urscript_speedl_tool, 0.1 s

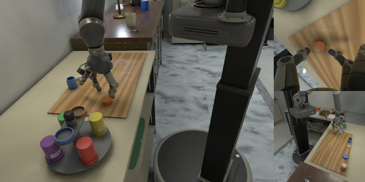R -176 457 688, 0 100 0, -76 0 64, 60, tips 0 -43 176, 30 125 157, 0 41 178, -30 125 157. Base. Camera 533, -4 56 83, 100 8 0

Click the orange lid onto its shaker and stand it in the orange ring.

speedl(in_tool([0.002, 0.001, 0.011, 0.00, 0.00, 0.00]), a=5)
rq_move(154)
set_thumb([0.000, 0.000, 0.000])
set_index([0.000, 0.000, 0.000])
set_middle([0.000, 0.000, 0.000])
set_ring([0.000, 0.000, 0.000])
set_base([0.000, 0.000, 0.00])
